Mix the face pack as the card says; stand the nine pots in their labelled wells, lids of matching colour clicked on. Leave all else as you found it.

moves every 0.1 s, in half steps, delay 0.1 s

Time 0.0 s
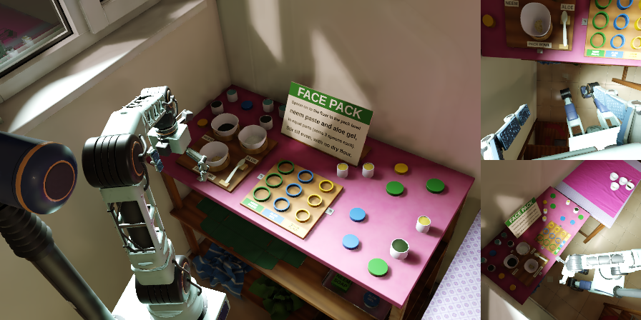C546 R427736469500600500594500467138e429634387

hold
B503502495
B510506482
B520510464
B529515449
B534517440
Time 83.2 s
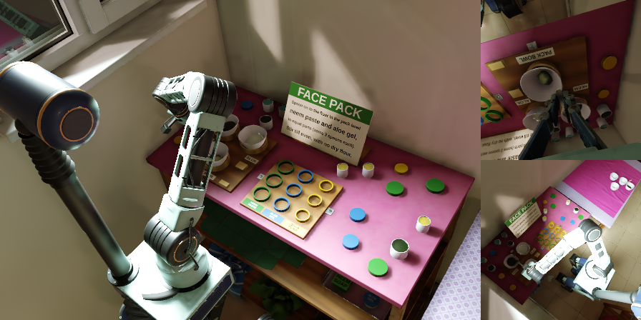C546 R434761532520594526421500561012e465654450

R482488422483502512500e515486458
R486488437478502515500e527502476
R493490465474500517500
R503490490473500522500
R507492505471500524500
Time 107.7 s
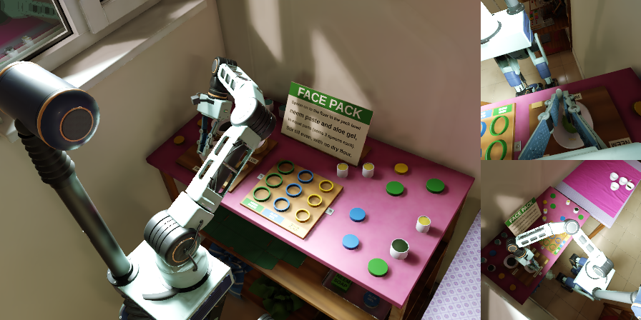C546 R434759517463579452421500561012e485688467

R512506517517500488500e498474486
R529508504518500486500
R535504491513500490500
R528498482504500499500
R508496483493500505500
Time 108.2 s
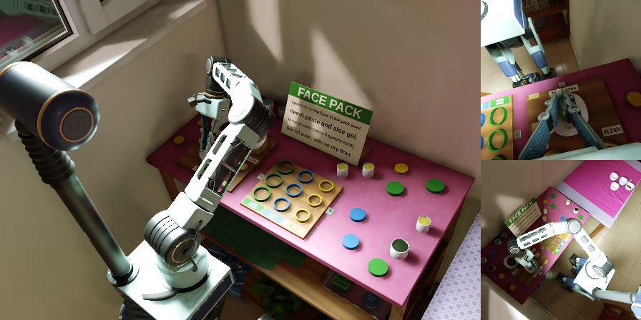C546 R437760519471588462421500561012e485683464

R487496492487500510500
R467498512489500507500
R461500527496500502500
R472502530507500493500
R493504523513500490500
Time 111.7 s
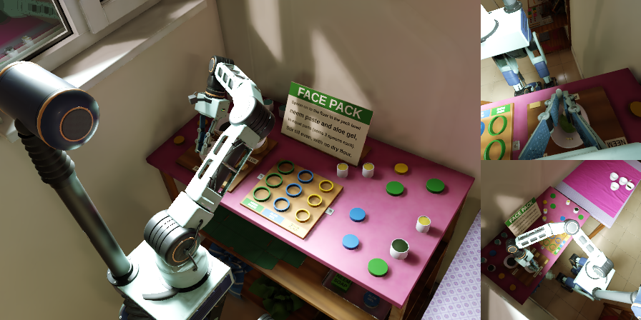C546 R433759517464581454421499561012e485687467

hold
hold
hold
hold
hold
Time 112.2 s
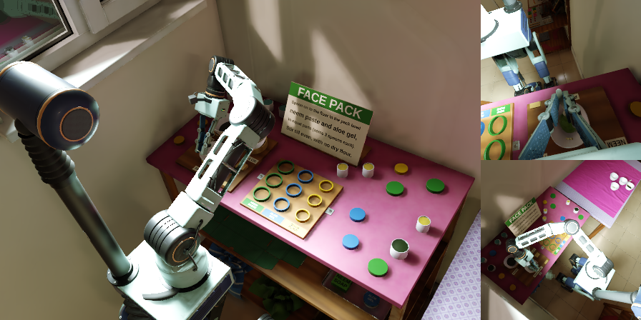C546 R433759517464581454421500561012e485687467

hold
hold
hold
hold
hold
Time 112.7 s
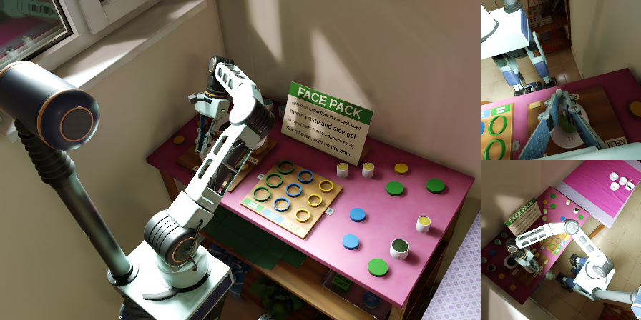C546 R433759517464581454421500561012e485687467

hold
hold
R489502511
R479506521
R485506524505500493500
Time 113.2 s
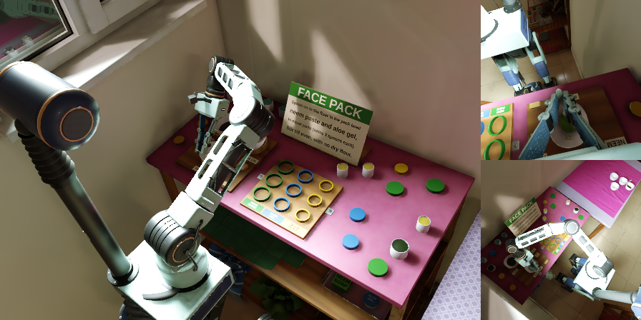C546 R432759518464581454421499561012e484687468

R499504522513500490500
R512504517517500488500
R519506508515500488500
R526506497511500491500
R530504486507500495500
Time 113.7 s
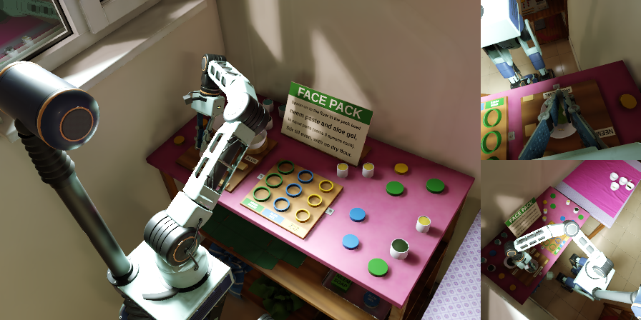C546 R433760523471588462421500561012e482684468

R530500480502500500500
R523496475497500504500
R513496476489500507500
R501494478485500510500
R488496483483500512500
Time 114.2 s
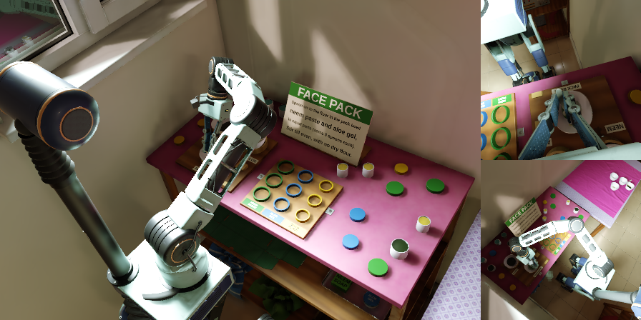C546 R439760518470588462421500561012e487682462

R481494490483500512500
R474496503487500510500
R472498514
R479502521502500498500
R489504522509500493500
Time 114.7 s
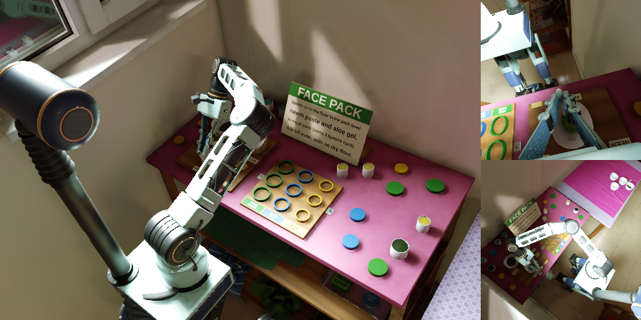C546 R434759517463579452421500561012e485687467

R512506515517500488500e502480486
R529506504520500485500e512470470
R535504491513500490500e518476467
R528500482502500498500
R508496485493500505500
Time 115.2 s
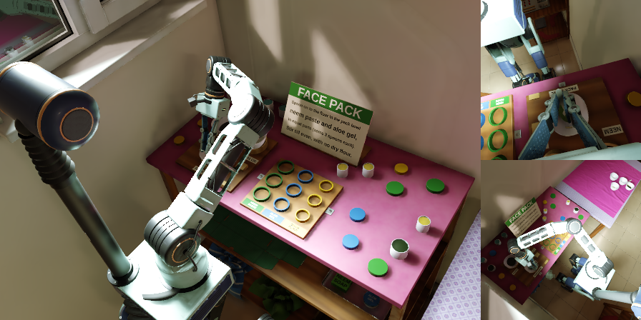C546 R437760519471588462421500561012e485683464

R485494494487500510500
R467498512
R461500527
R474502530505500495500
R493504523513500492500
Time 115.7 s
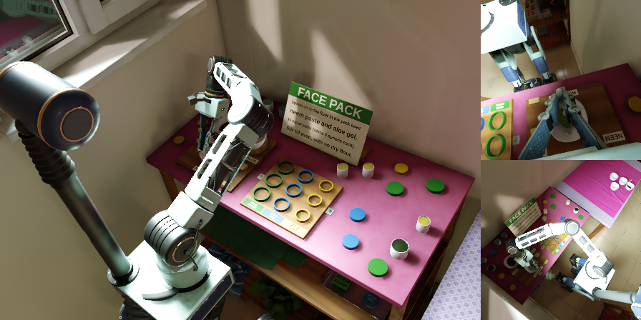C546 R433760520467584457421500561012e483686468

R513504504511500493500
R524502485
R520498471493500507500
R510492466484500514500
R493492481482500514500
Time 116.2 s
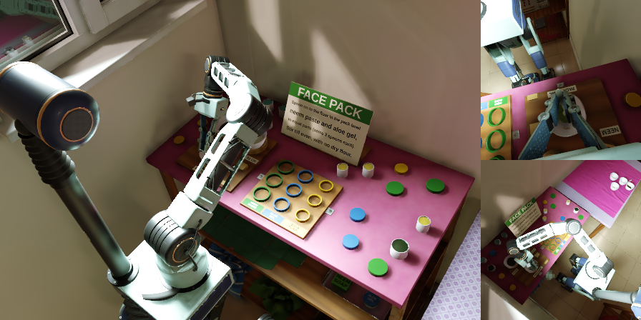C546 R435760520469586460421500561012e484683465

R479496497485500510500
R472500514494500503500
R475502523503500496500
R487504526513500490500
R503506524519500488500
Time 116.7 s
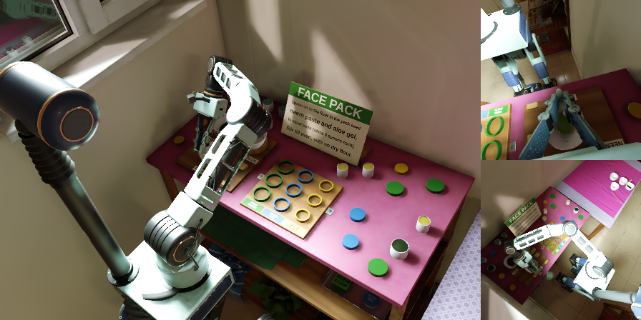C546 R431759520464581453421500561012e482688470

R518506514519500488500
R529504502515500488500
R533504488509500493500
R533502478502500500500e525494473
R525498473493500505500e524508483
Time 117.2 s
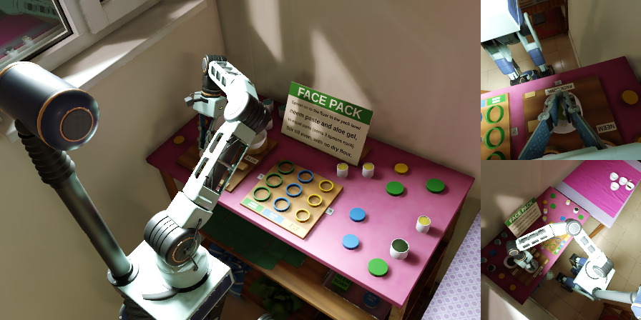C546 R435761522473590465421500561012e483681465

R513494472487500510500
R495492478483500512500
R484494486481500512500
R474494499487500508500
R469494512
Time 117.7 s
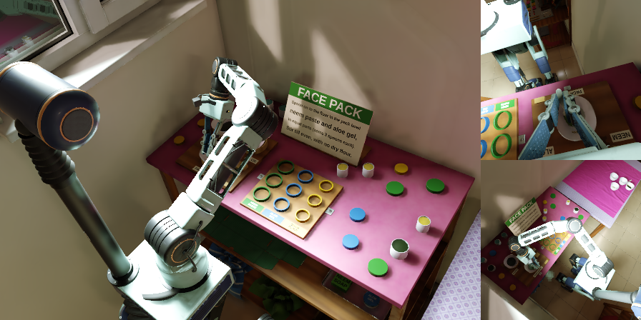C546 R437759516465582455421500561012e487685464

R479496511
hold
R502500500500500502500
hold
hold
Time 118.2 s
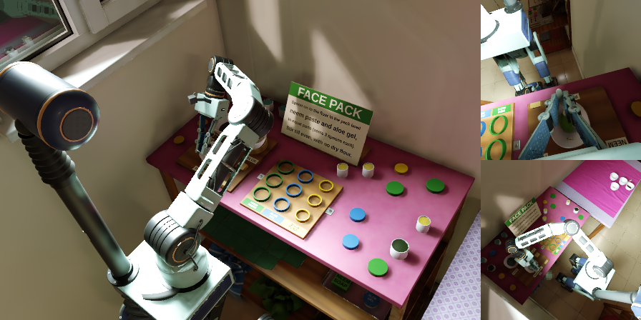C546 R433759517464581453421500561012e484686467

hold
hold
hold
hold
hold
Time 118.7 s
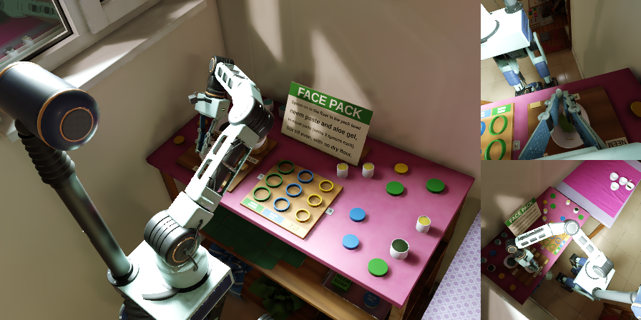C546 R433759517464581453421500561012e484686467

R496500497507500493500
R493500493517500488500
R491500489522500483500
R493502489526500481500
R493504489528500480500
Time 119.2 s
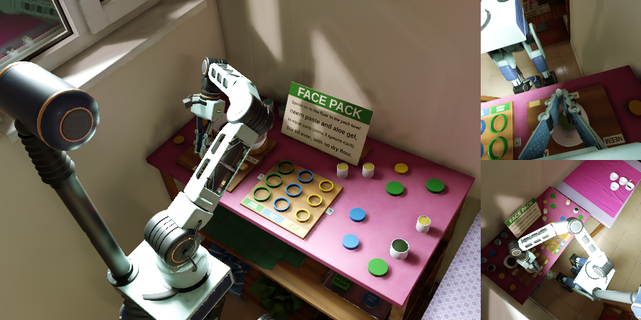C546 R432759516471588462421500561012e484679462

R493504489526500481500
R495504495517500488500
hold
hold
hold
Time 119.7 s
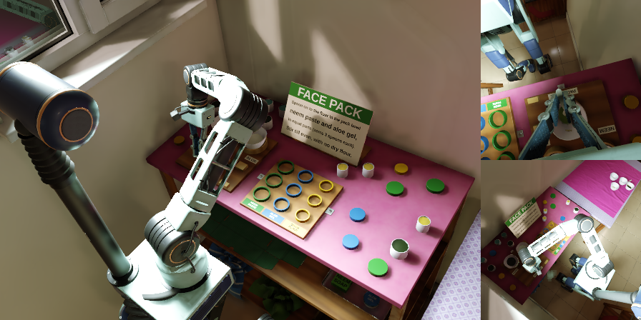C546 R431760514483596479421500561012e482668454

hold
hold
hold
hold
hold
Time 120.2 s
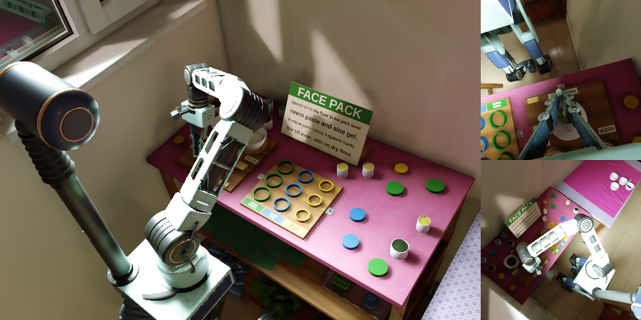C546 R431760514483596478421500561012e482668454

hold
hold
hold
hold
hold
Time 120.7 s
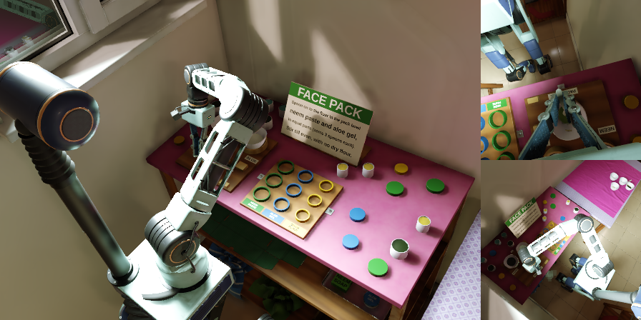C546 R431760514483596478421500561012e482668454

R516488514494500503500
R532478526487500508500
R540478531485500512500
R542484529485500512500
R533490522487500510500
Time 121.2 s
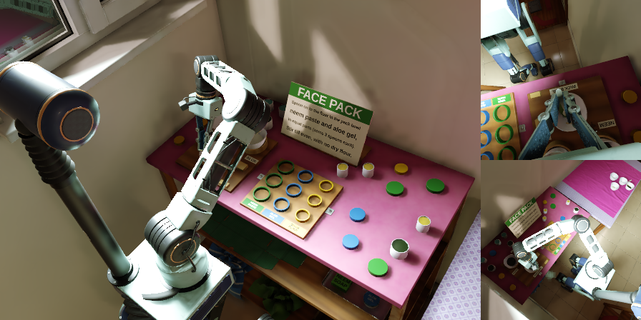C546 R435757518479594472421500561012e483673458

R522500517491500505500
R509506507496500502500
R498512500
R492518497
R488520498
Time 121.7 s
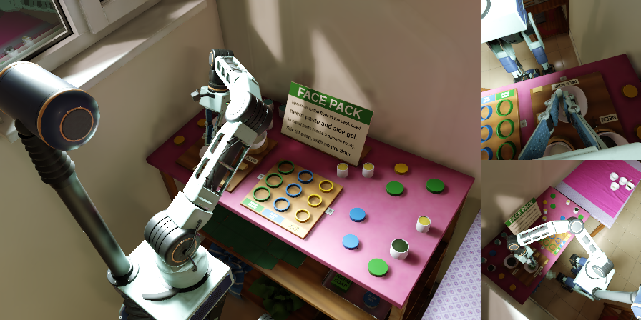C546 R441756522473590465421500561012e484679463

R487518496e506510501
R489512495
R491498495
R494484499
R505474505
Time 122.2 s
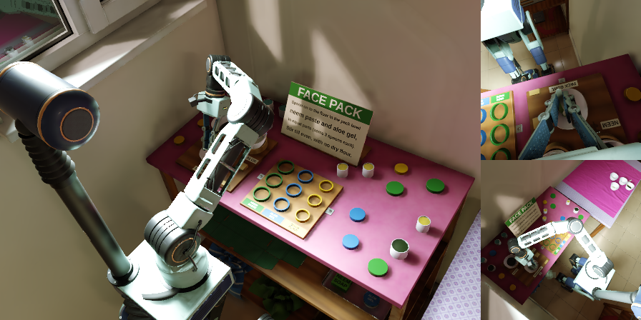C546 R438760521473590465421500561012e485681463

R512474515
R512484515
R509498509
R502508502
R496514497
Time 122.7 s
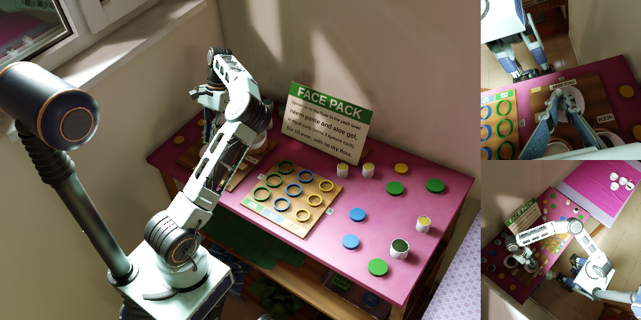C546 R440755524473590465421500561012e483680464

R493518495
R493518493
R493516493
R491512493
R492500497
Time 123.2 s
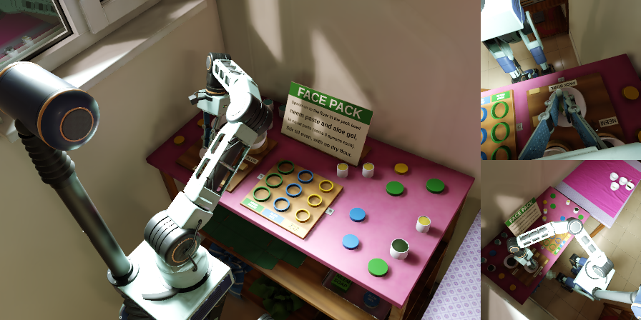C546 R439759522473590465421500561012e484681464

R494484501
R499474510
R504474518
R508486517
R507498509
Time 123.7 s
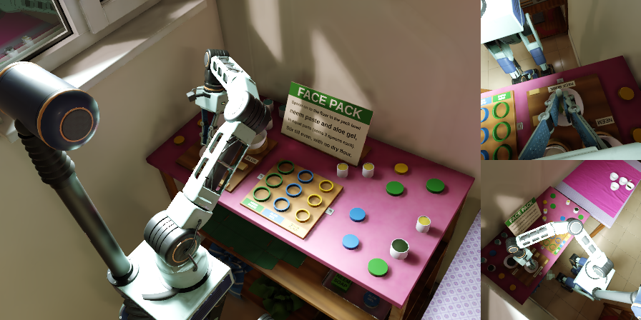C546 R438755524473590465421500561012e482680464

R502508502
R498514496
R497518492
R497518490
R496516488
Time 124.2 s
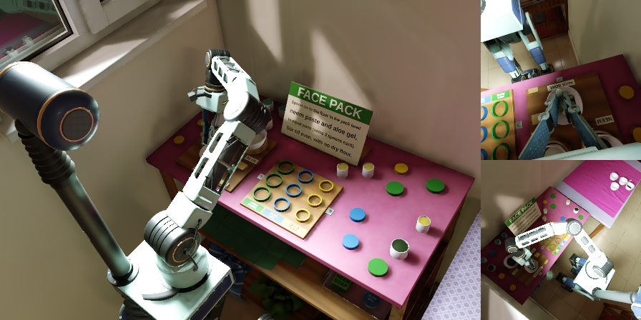C546 R438758524473590465421500561012e483681465

R494514487
R488512481504500498500
R481510476507500493500
R474508473515500488500
R472508471519500488500
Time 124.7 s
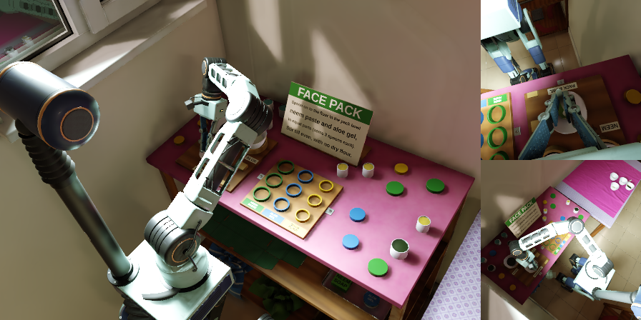C546 R435761519475591467421500561012e484678462

R481504480511500493500
R495502493504500498500
hold
hold
hold
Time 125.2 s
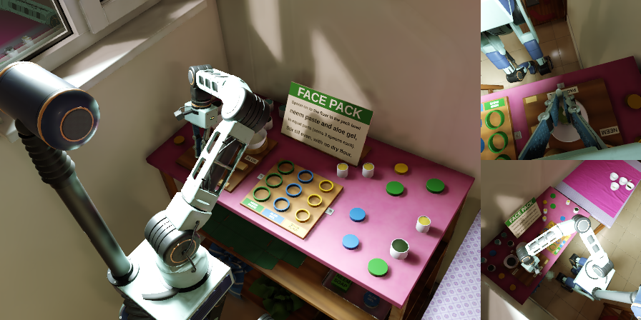C546 R432763515481595476421500561012e483671457

hold
hold
hold
hold
hold
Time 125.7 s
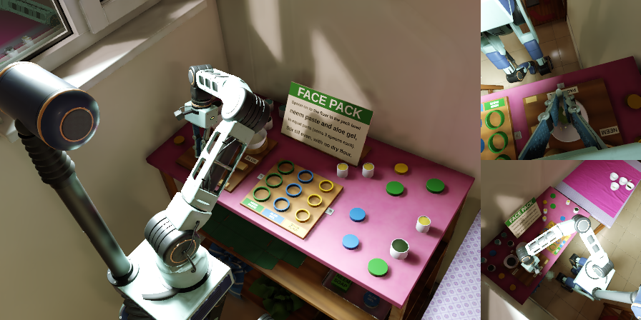C546 R432763515481595476421500561012e483671457

hold
hold
hold
hold
hold
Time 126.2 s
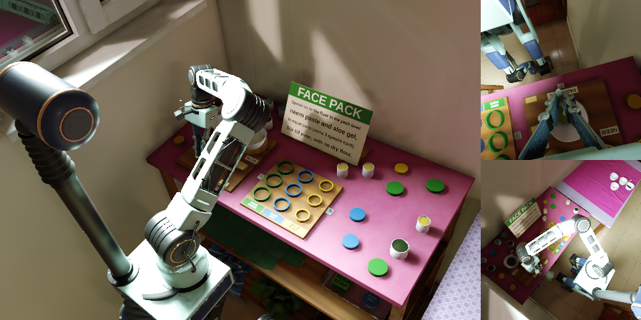C546 R432763515481595476421500561012e483671457

hold
hold
hold
hold
hold
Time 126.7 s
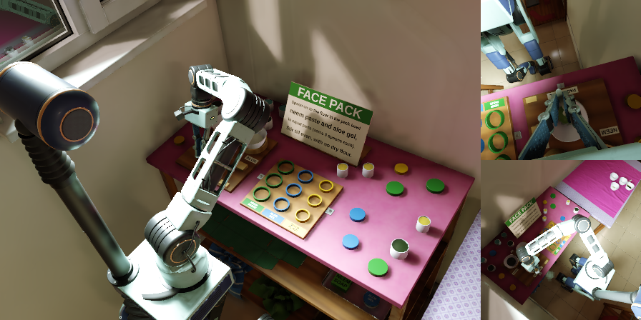C546 R432763515481595476421500561012e483671457

hold
hold
hold
hold
hold
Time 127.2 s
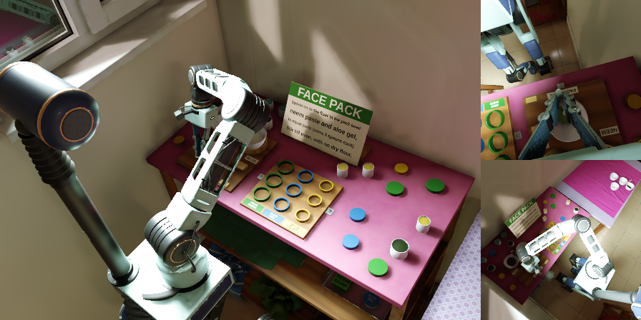C546 R432763515481595476421500561012e483671457

hold
hold
hold
hold
hold
